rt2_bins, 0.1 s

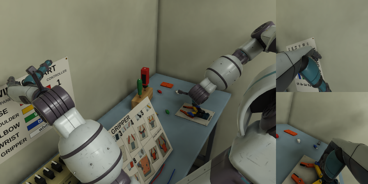R 418 -525 50, 14 -29 -95, -1 -96 29, 0, tips 30 54 100, 25 63 154, 8 55 93. L 779 250 495, 64 -77 9, -72 -55 43, 119, tips 21 14 152, 30 -130 154, 6 -130 154. Base. Camera 83 677 868, 45 -72 -52, -85 -53 0

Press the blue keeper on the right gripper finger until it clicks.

0 128 128 129 128 128 128 255 128 128 128 128 127 128 128 128 128 128 128 128 128 128 128 0 128 128 128 128 128 128 128 128 128 128 128 128
